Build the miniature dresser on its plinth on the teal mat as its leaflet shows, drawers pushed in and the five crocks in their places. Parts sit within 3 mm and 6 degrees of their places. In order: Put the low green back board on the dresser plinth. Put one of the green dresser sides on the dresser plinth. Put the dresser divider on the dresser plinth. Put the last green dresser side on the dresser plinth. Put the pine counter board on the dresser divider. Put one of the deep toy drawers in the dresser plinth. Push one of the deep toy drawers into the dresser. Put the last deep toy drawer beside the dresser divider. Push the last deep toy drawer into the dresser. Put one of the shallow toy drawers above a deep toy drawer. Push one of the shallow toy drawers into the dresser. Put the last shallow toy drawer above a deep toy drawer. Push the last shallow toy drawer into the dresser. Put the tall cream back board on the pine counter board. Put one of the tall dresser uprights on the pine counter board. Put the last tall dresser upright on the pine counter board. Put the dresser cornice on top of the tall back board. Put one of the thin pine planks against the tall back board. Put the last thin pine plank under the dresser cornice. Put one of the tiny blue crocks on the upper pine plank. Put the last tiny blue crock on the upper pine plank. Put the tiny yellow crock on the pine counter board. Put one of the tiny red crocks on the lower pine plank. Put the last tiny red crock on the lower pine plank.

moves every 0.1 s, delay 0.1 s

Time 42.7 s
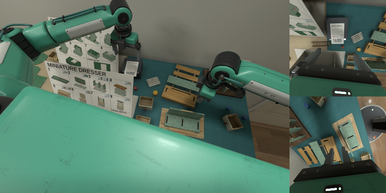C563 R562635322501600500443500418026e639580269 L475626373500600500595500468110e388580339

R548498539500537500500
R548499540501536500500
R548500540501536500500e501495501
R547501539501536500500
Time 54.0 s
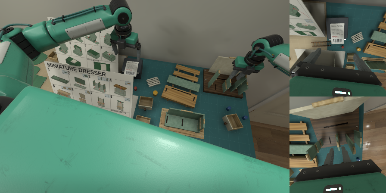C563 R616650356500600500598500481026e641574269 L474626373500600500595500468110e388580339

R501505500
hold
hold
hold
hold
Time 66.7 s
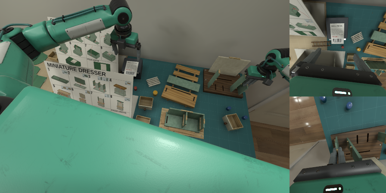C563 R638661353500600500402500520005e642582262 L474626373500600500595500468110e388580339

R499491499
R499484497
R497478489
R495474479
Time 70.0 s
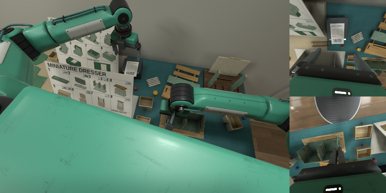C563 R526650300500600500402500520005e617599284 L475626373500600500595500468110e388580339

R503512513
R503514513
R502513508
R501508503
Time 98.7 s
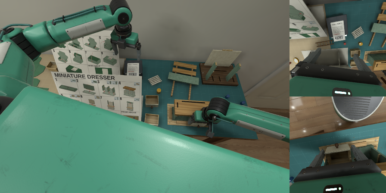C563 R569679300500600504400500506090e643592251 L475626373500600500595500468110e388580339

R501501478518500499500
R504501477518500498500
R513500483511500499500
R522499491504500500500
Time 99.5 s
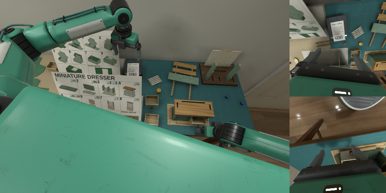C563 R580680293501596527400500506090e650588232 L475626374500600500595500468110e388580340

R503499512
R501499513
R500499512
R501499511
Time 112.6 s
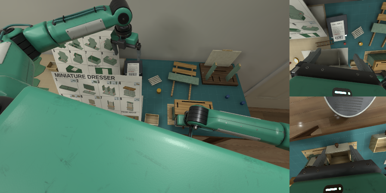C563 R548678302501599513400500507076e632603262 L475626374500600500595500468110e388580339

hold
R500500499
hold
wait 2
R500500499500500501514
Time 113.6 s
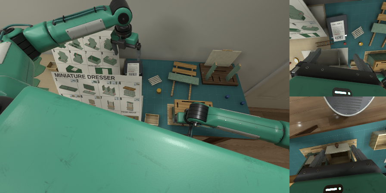C563 R548678303500599514400499507090e632603262 L475626374500600500595500468110e388580339

R499501485506500499500
R496502479509500499500e503506488
R493502477510499499500
R487501482507499499500
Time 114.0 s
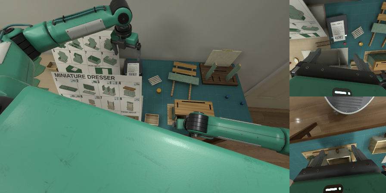C563 R546679296501597525400500506090e633606257 L475626374500600500595500468110e388580340

R478500491503500500500
R475500499
R479499505
R486499508
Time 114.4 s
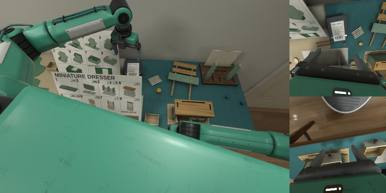C563 R537679295501596527400500506090e626612261 L475626374500600500595500468110e388580339

R494499510
R499499511
R500499512
R501500512e499495508
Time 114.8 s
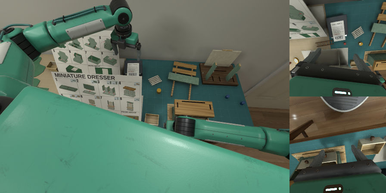C563 R535679300502596527400500506090e624612264 L475626374500600500595500468110e388580340

R501499511
R501499508
hold
R500499500
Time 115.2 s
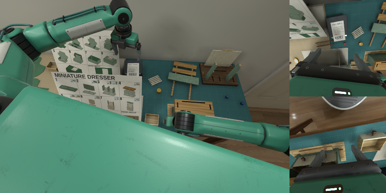C563 R535679304501596527400500506090e624611266 L475626374500600500595500468110e388580339

hold
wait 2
R500492490 L501494490
R500481482 L502489480
R502467486 L503482469
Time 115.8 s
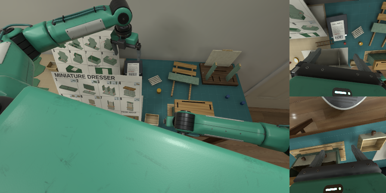C563 R535677301501596527400500506090e625610264 L475625371500600500595500468110e387580339

R506456497e510481507 L504477461
R517450508501501500500e517471507 L505474456
R529449517501502500500e525464500 L505474453e501492503
R541459525501502500500 L505475455e502481506
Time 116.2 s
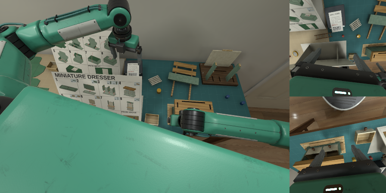C563 R541657302502596528400500507090e632599266 L477615354500600501595500468110e387577339

R550473531 L505477459e503482507
R555484533501501499500 L504482469e505489506
R555489534 L502488479e503491504
R553491534501501500500 L500494489e502493502
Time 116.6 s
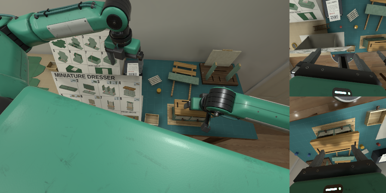C563 R562646316503596529400500509090e644584256 L478606339500600501595500468110e387570342

R549492531501502500500 Le501497501
R538494523
R525496515
R512497507 L500499499
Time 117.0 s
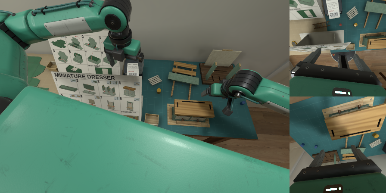C563 R581644328503595530401500510090e649578250 L478605337500600500595500468110e387569342

R503498501
hold
R499499499501500500500
hold
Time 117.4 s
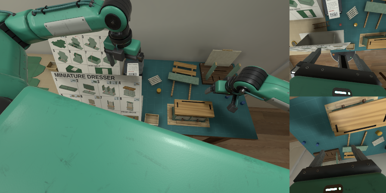C563 R584643330503595530401500510090e649578249 L478605337500600500595500468110e387569342

hold
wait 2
L499499498
hold
hold
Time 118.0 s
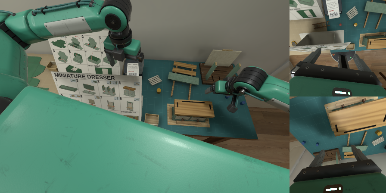C563 R583643330503595531401500510090e649578249 L478605337500600500595500468110e387569342

hold
B498502500
B494508500
B488517500
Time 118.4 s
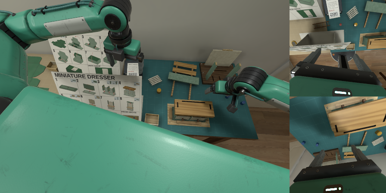C563 R583644329503595531401499510090e648578249 L478605337500600500595500468110e386569341

B481526500
B475534500
L496499498 B471540499
B467545499
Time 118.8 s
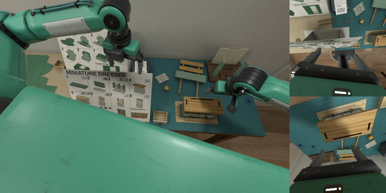C563 R583643329503595531401500510090e649578249 L478605337500600500595500468110e386569341

B464549500
B462552500
B461553500
B462552500
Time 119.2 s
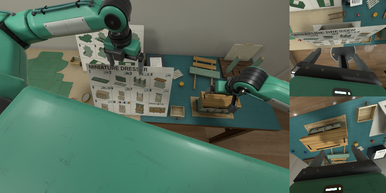C563 R583643330503595531401500510090e649578249 L478605337500600500595500468110e387569342

B464549499
B466545499
B470540500
B475534500
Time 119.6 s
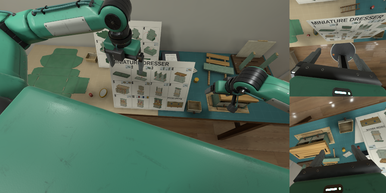C563 R584643330503595531401500510090e650578250 L478605337500600500595500468110e388569342

B481526500
B488517500
B494508500
hold
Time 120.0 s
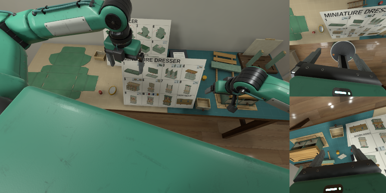C563 R584643330503595531401500510090e650578250 L479605337500600500595500468110e389569342

hold
hold
hold
hold
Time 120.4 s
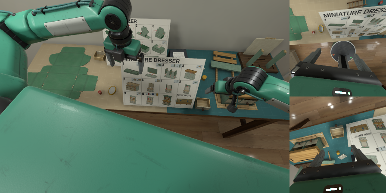C563 R583643330503595531401500510090e649578249 L478605337500600500595500468110e387569342

hold
hold
R500510499500500500508
R500522499
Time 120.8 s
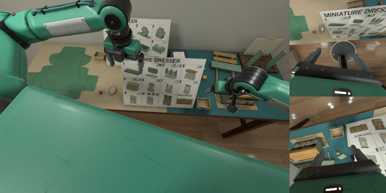C563 R583645330503595531401500510090e649579249 L478605337500600500595500468110e387569342

R500535500
R500545500
R499547500e492520503
R499543500e492517505
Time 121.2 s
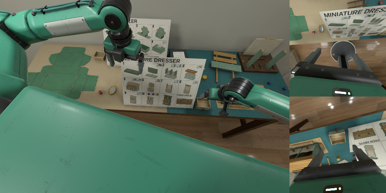C563 R583664330503595530401500510098e646587250 L478605337500600500595500468110e387569342

R500533499
R500522499
R500510499
hold
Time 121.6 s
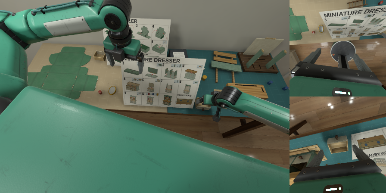C563 R583674330503595531401500510098e644591250 L478605337500600500595500468110e387569342

R499499499
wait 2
R500499499
R499504499500500500487
R498512499
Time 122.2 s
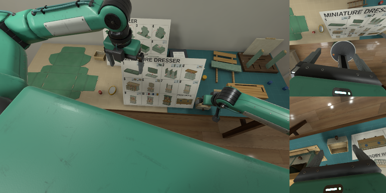C563 R583675330503595531401500510088e644592251 L478605337500600500595500468110e387569342

R498517500
R499517500
R500516499
R500515499
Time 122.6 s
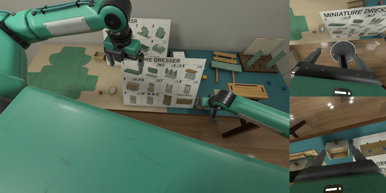C563 R583683330503595531401500510085e642595251 L478605337500600500595500468110e387569342

R499511499
hold
R500500499
hold
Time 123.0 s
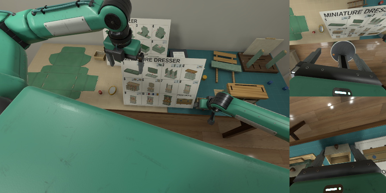C563 R583686330503595531401500510085e641597251 L478605337500600500595500468110e387569342

hold
R500499499500500499460
R500499499500500499460
R499499499500500500460
R499499499500500500490
R500495499500500500490
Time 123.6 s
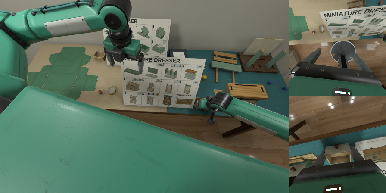C563 R583686330503595531401500510076e641597251 L478605337500600500595500468110e387569342

R500487499500500501490e503492502
R500476499e506487501
R500465499e508484499
R502454499e510480497
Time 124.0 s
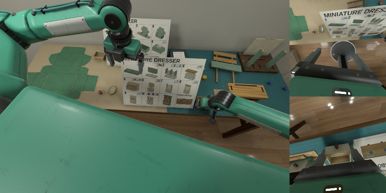C563 R583678330503595531401499510076e643592251 L478605337500600500595500468110e387569342

R504445499e511475497
R511442498500499500500e513472492
R520445496e514470486
R533454495500499500500
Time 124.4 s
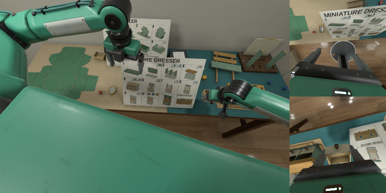C563 R587655329503595531400499510076e649580246 L478605337500600500595500468110e387569342

R545467493
R554480492500499500500
R559490492
R560497492500499499500
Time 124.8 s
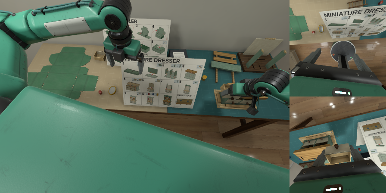C563 R607643327502595531400499508076e655570230 L478605337500600500595500468110e387569342

R560500491500499499500
R558502491e503488477
R553506492
R542509494500499500500
